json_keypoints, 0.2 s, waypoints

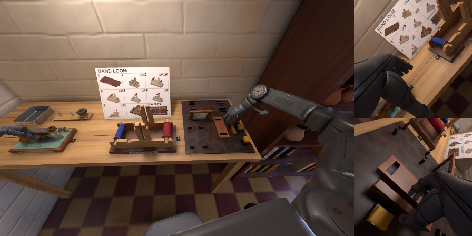R 493 -433 44, 5 -12 -99, 23 97 -11, 36, tips 13 15 105, 20 63 106, 5 63 105, -9 34 55, -18 33 50. L 402 380 237, 0 0 -100, -91 42 0, 81, tips 13 10 103, 18 -89 104, 3 -90 105, -11 -90 102, -24 -88 86. Base. Head -14 46. Camera 131 -20 541, 67 -17 -72, -25 -97 0
{"right": {"points": [486.9, -418.4, 163.5, 486.3, -459.7, 47.4, 498.8, -405.8, 41.5], "thumb": [13.0, 14.6, 104.6], "index": [19.8, 62.7, 105.6], "middle": [5.2, 62.9, 105.5], "ring": [-8.7, 34.0, 55.1], "little": [-18.2, 32.7, 49.5]}, "left": {"points": [402.0, 379.5, 357.1, 355.9, 400.7, 237.3, 447.2, 358.5, 236.9], "thumb": [12.6, 10.4, 103.3], "index": [17.7, -89.1, 104.2], "middle": [3.3, -89.5, 105.2], "ring": [-10.5, -90.1, 102.1], "little": [-23.7, -87.9, 85.7]}, "base": [0.0, 0.0, 0.000], "head": [-0.249, 0.800]}

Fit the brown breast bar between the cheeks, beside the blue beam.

{"right": {"points": [487.3, -419.9, 145.7, 487.1, -460.0, 29.6, 499.0, -408.8, 23.9], "thumb": [13.0, 17.6, 104.2], "index": [19.8, 61.2, 105.6], "middle": [5.2, 60.9, 105.5], "ring": [-8.7, 33.9, 55.1], "little": [-18.0, 32.7, 49.5]}, "left": {"points": [401.9, 379.7, 357.0, 355.8, 400.8, 237.2, 447.1, 358.6, 236.9]}, "base": [0.0, -0.1, 0.000]}
